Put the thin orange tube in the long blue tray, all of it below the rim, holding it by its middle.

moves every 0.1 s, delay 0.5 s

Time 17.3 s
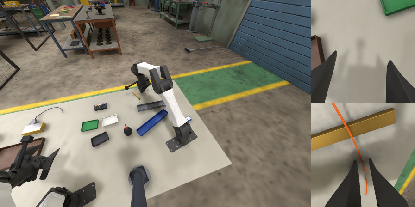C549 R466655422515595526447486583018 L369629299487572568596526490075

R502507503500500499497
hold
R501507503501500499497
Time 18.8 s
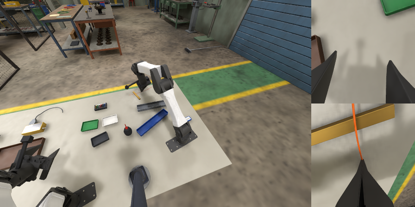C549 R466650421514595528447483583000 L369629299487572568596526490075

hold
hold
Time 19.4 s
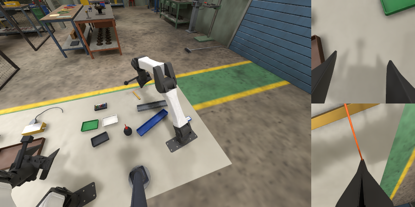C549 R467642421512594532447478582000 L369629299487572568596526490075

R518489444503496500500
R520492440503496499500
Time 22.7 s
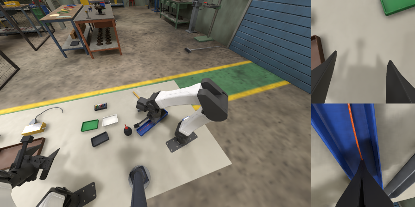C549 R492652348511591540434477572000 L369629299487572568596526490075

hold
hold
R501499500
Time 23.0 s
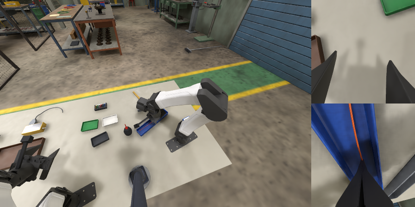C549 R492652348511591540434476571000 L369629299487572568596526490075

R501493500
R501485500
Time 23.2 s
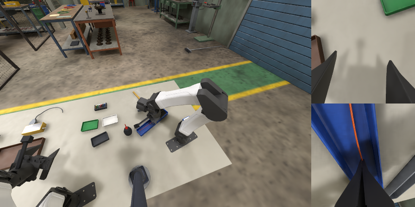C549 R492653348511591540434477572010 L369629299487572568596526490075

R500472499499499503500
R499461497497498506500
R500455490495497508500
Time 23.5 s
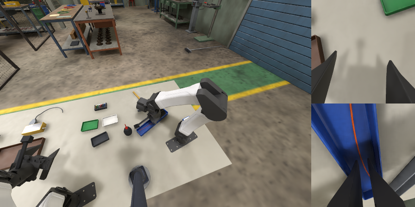C549 R492653348512591540434477571014 L369629299487572568596526490075

R502455484494497509500
R503461480494497508500
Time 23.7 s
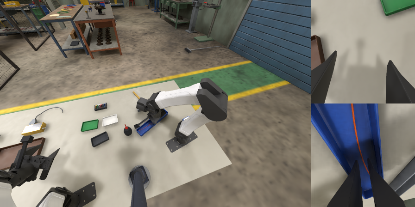C549 R492651348512591540434478571014 L369629299487572568596526490075

R504469481494498507500
R503480486
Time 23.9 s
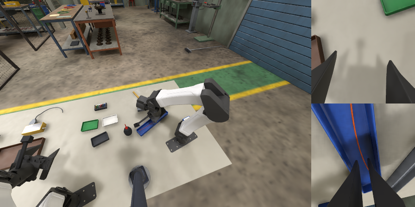C549 R492645347509592539434477571014 L369629299487572568596526490075

R502489492498499503500
hold
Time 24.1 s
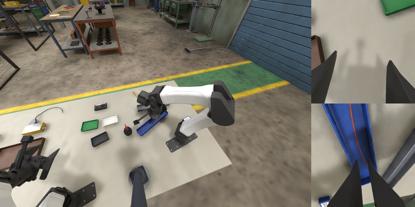C549 R492639346505593537433476571014 L369629299487572568596526490075

hold
hold
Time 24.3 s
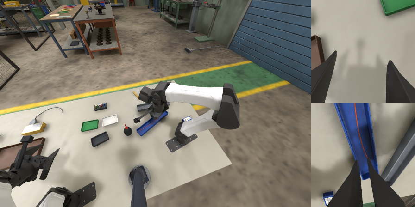C549 R493632342499595532434475571014 L369629299487572568596526490075

hold
hold
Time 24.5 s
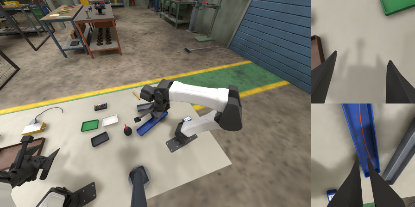C549 R493630340498595531434476571014 L369629299487572568596526490075

hold
hold
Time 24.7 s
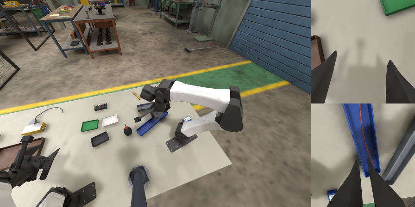C549 R493630340497595531434475571014 L369629299487572568596526490075

hold
hold
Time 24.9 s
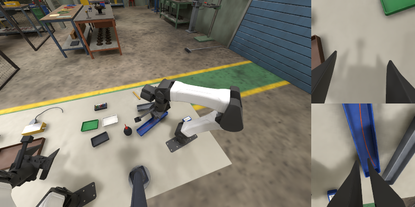C549 R493630340497595531434475571014 L369629299487572568596526490075

hold
hold
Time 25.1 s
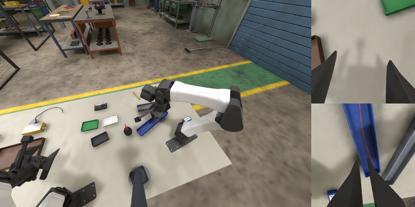C549 R493630340497595531434475571014 L369629299487572568596526490075

hold
hold
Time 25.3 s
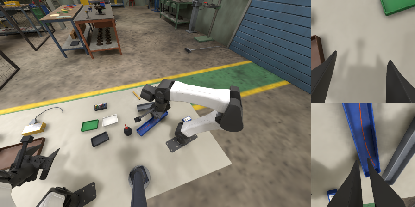C549 R493630340497595531434475571014 L369629299487572568596526490075

hold
hold
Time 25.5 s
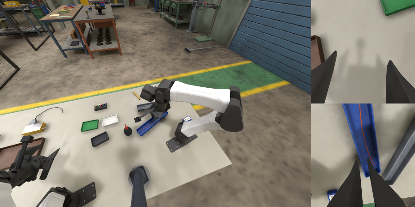C549 R493630340497595531434475571014 L369629299487572568596526490075

done
